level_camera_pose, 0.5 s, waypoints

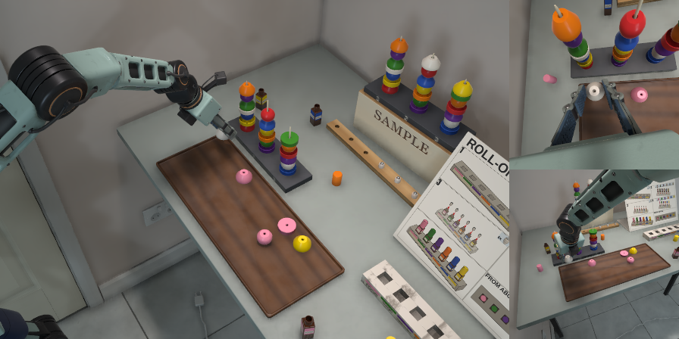R -86 1004 1038, 36 87 34, 69 -1 -72, 39. Camera 1091, 0 75 66, 100 1 0
R479751510536587534569499428039

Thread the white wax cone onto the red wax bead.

R492724509536587534570500429037
